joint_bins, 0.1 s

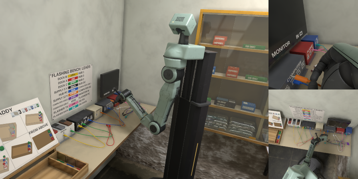R joints 67 4 120 -30 -76 83, 222 -552 139, 37 -55 -75, -79 -61 6, 0, tips 23 44 129, 26 62 131, 8 53 79, -13 51 70. Torso joints 604. Base. Camera 895 952 817, -47 -82 -31, -88 47 7

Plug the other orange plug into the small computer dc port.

127 134 111 123 124 129 0 128 128 128 128 128 128 128 128 128 128 128 128 128 128 128 128
